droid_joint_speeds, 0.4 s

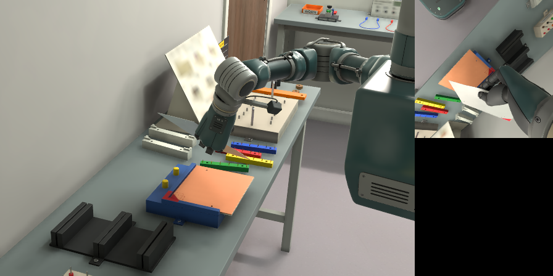R joints 77 44 -82 120 59 -99 -31, 484 -158 206, 39 -71 -58, 6 65 -75, 0, tips 16 41 124, 22 51 126, 5 51 124, -13 49 122, -27 49 109. Torso joints 736. Base. Camera -92 982 815, 43 -80 -43, -87 -49 4

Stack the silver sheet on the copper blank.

[-0.08, 0.12, -0.38, 0.26, -0.47, -0.05, -0.36, 1.00, 0.000, 0.000, 0.000, 0.000, 0.000, 0.000, 0.000, 0.000, 0.000, 0.000, 0.000, 0.000, 0.000, 0.000, 0.000, 0.000, 0.000, 0.000, 0.000]
